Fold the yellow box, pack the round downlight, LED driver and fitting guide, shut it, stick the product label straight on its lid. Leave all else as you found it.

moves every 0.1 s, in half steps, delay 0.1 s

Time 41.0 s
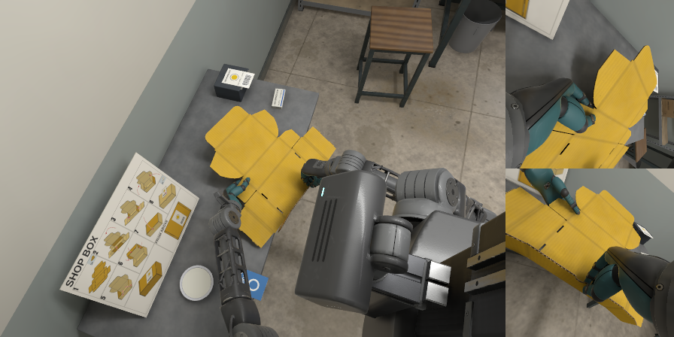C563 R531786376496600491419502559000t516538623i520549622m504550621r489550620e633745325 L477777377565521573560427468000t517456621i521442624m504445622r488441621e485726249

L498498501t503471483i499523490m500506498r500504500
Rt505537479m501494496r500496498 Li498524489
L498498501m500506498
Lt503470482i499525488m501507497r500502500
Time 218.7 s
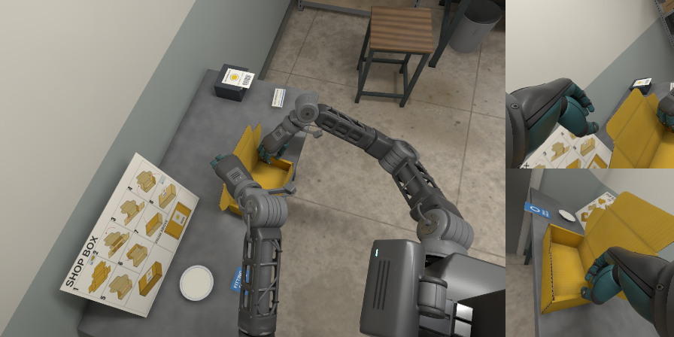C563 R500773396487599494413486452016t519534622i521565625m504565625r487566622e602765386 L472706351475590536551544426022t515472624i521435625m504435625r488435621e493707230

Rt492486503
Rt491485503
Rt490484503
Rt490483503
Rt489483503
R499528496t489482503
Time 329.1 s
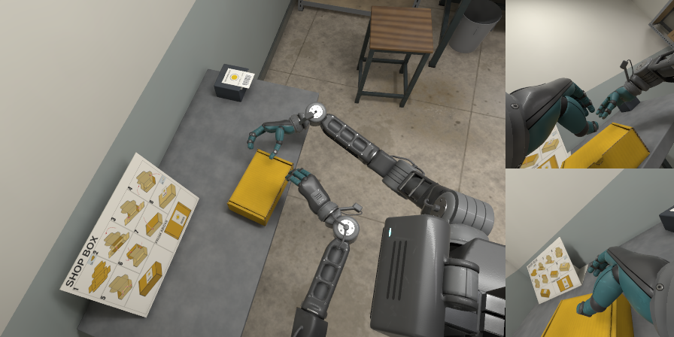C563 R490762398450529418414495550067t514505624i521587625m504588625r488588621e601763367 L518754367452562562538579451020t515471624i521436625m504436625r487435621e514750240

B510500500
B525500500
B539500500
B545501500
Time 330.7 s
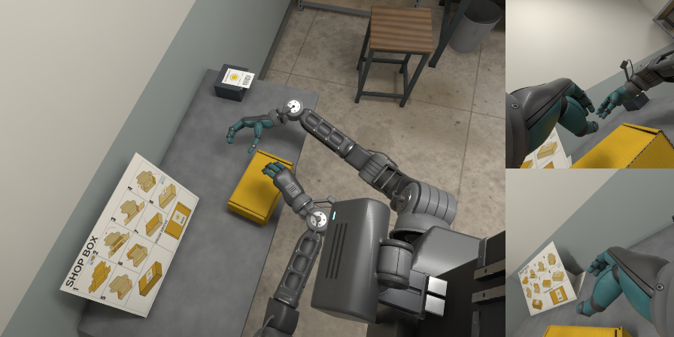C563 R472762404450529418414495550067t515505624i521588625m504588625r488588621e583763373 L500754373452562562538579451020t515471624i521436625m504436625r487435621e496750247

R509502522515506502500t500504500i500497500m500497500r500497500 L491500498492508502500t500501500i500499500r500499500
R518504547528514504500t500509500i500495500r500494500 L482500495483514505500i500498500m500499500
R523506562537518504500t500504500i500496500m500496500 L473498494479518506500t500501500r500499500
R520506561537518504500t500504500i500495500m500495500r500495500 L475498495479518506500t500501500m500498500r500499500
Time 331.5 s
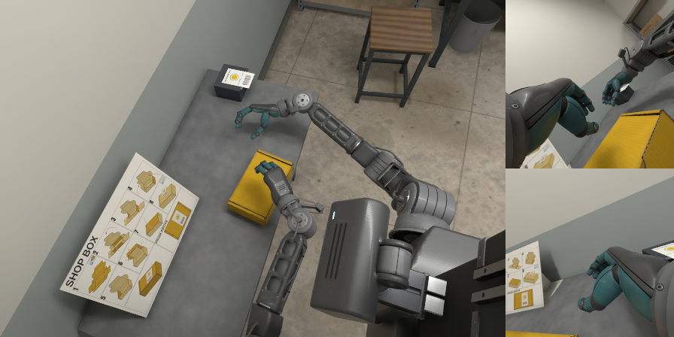C563 R477764421438551441423473558050t515514624i521579625m504580625r488579621e588762374 L494754372458571556523569431024t515472624i521434625m504434625r487433621e485742242

R521508556537518504500t500504500i500495500m500495500r500496500 L475498495479518506500t500501500r500499500e464446492
R521510556537518504500t500504500i500495500m500495500r500496500 L475500495479518506500t500501500m500498500r500499500
R519510557537518505500t500504500m500496500 L476500497479518506500m500499500
R519510557537516504500t500504500i500496500m500495500r499496500 L478502496476518505500t500501500i500499500m500499500r500499500
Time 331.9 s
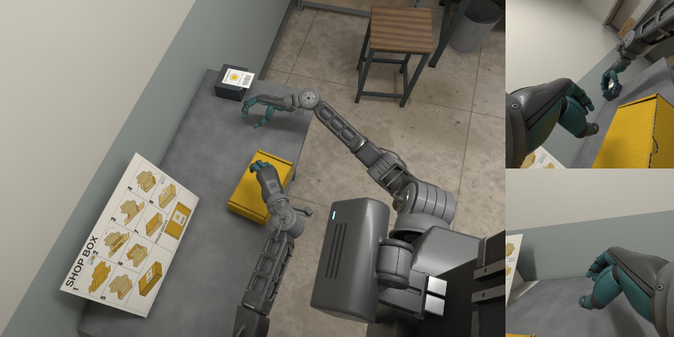C563 R481766434430562464431456557040t515519624i521573626m504574625r488574621e590762373 L489754371461577550511558419027t515474624i521432625m504432625r487432621e478732240

R519510557537516504500t500504500 L476500497476518505500t500501500
R520508559537518504500t500510498i500494499m500497499r500496500 L476498497479518506500t500502500i500498500m500499500r500498500
R520510559537518504500t502523494i500486497m500493498 L478500496479520506500i500499500m500499500r500499500
R521510554537518504500t500505499i500497499m500498499 L477500494479518506500i500499500m500498500r500499500
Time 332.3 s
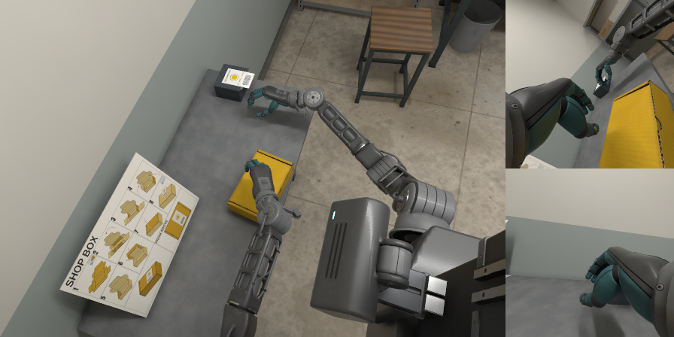C563 R485768447425566488439440551029t515524624i521568625m504569625r487569621e589764371 L484755370464583542498545411029t515475624i521431625m504431625r487431622e474721240

R519512555537518504500t501513497i500492498m500495499 L475500495476518505500t500501500m500499500e492442507
R519512557537518504500t499489503i500507502m500502501 L478500496476518505500t500501500i500499500m500499500r500499500e497456509
R517512557539518503500 L478500496478518504500m500499500e500474506
R519512557539516503500 L479498498479518506500t500502500i500498500r500498500e503484511
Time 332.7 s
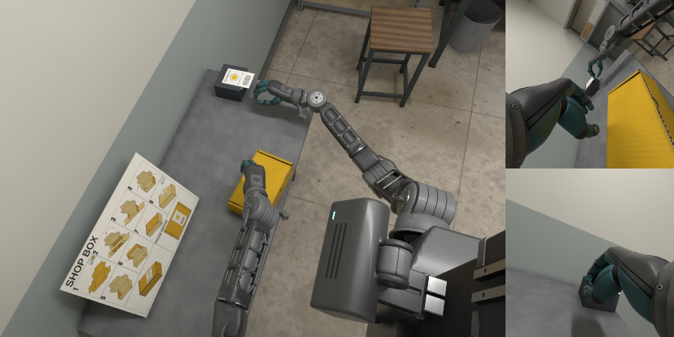C563 R489770459424563514446426541010t516537622i521560624m504564624r488568621e585766369 L480755368465587534484530406031t515476624i521430625m504430625r487430622e472710241

R519512555537516504500 L476498497479518506500m500499500e506494513
R517514557537516504500 L476502497477518507500m500499500e508500514
R518512559539518505500 L478502496479518506500m500499500e508496514
R512516555537516504500 L480502498479518506500
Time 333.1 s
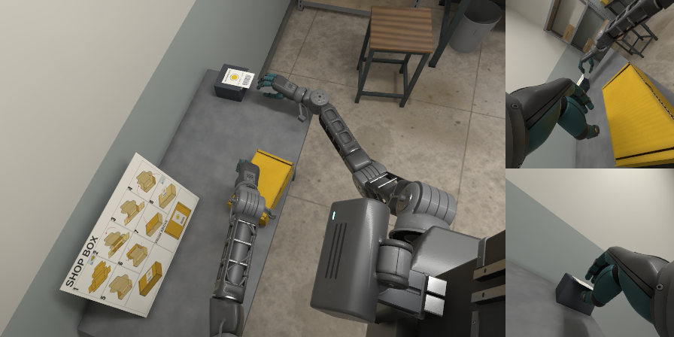C563 R493772471425554538452416526025t515527624i521567626m504567625r488568621e576766368 L475755367465590525472515405035t515478624i521428625m504429625r487428622e473708243

R491510540523512501500 L487500498487512504500
R470504526
R472502513 L500500500
R489502503
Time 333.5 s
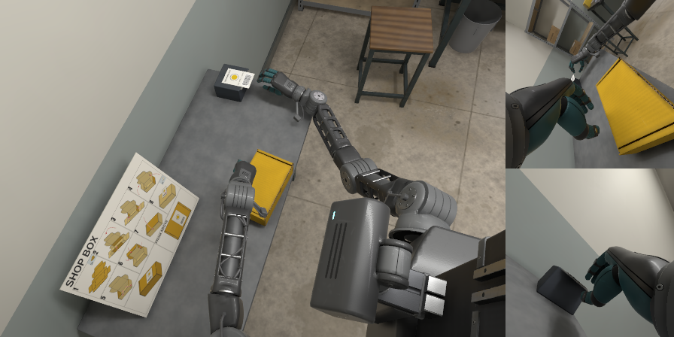C563 R492774480427545552456411515025t515527624i521567626m504567625r488568621e566761371 L473756367464591519463505407035t515478624i521428625m504428625r487428622e474707246

hold
hold
hold
R487500504
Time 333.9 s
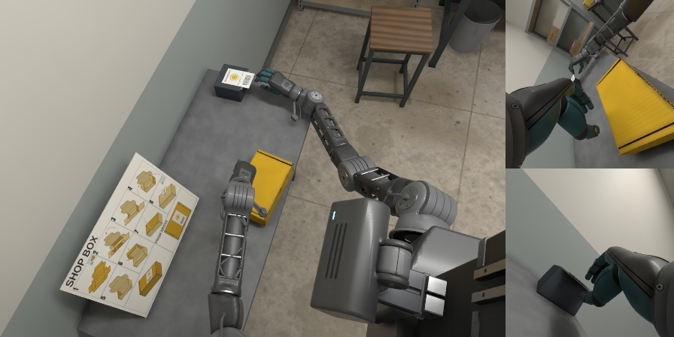C563 R490774481428545552456412515025t515527624i521567626m504567625r488568621e565760372 L473756367464591519463505407035t515478624i521428625m504428625r487428622e474707246

R475500508t500501500i500499500
R466498510
R466498510
R466500510
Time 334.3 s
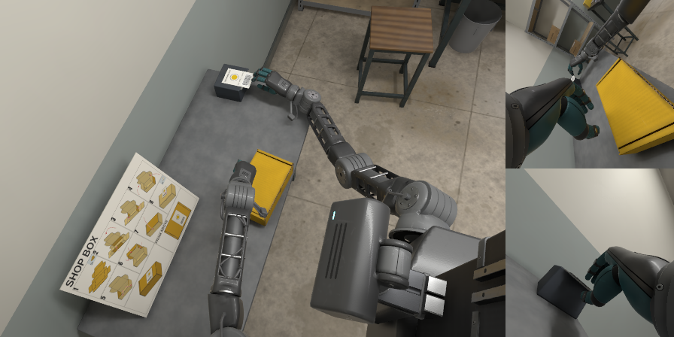C563 R486774482428545552456412515024t515527624i521566626m504567625r488568621e562757374 L472755367464591519463505407035t515478624i521428625m504428625r487428622e474707246

R469500509
R481500506
R492500502
hold
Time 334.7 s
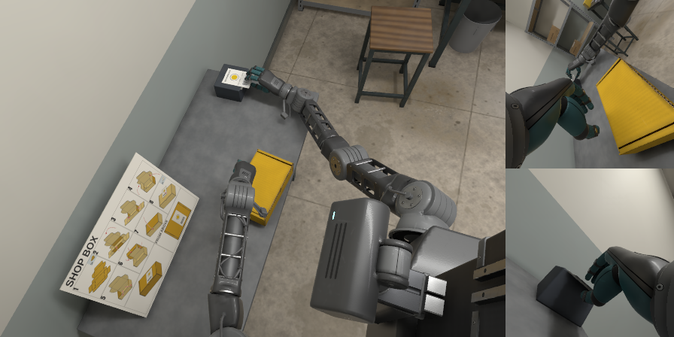C563 R480774484428545552456412515024t515527624i521566626m504567625r488568621e558751378 L472755367464591519464505407035t515478624i521428625m504428625r487428622e474707246

Rt500503500i500497500m500496500r500496500
Rt500504499i500497499m500499500
Rt500502500i500498500m500497500
Rt500505499i500496499m500499500
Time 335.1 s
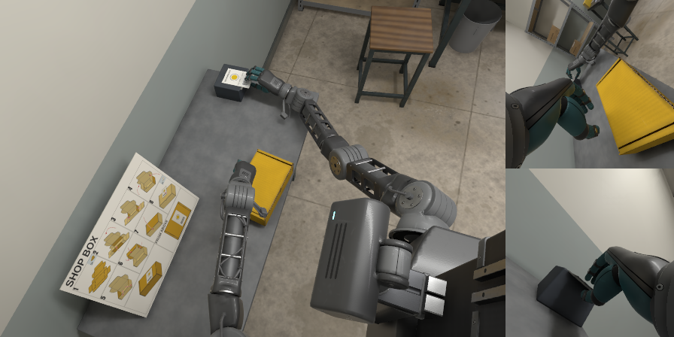C563 R480774484428545552456412515020t515530624i521564625m504565625r488565621e558751378 L472755367464591519463505407035t515478624i521428625m504428625r487428622e474707246

Rt500500501i500500501
Rt500504499i500497499m500499500
Rt500501500i500499500m500497500r500497500
Rt500503499i500497499m500499500
Rt500500501i500499501m500497501
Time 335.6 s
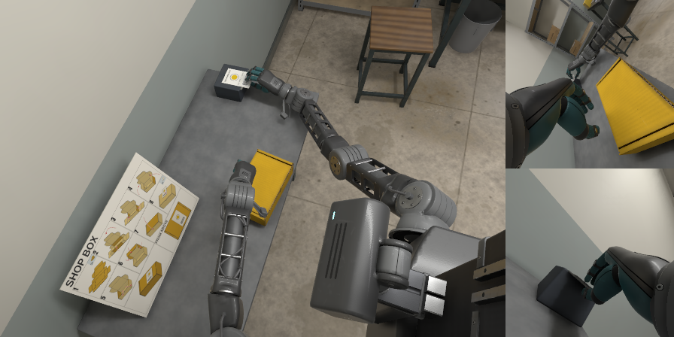C563 R480774484428545552456412515013t516533623i521561625m504562625r488562621e558751378 L472755367464591519463505407035t515478624i521428625m504428625r487428622e474707246

Rt500504500i500498500m500499500
Rt499499501i500500501
hold
Rt500499500i501500500m499499500r500497501
Rt500505499i500497499
